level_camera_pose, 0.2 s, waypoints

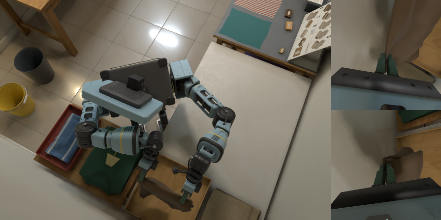R -153 1210 153, -34 69 -64, 31 73 61, 7. L 33 1210 57, -34 69 -64, 31 73 61, 7. Base. Camera 1543, -4 93 37, 100 4 0
R462803288466569436531573561007 L508802264466569436531573561007 B500500500

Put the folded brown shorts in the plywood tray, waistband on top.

R460804284465567434531575559004 L507804260465566434530575559007
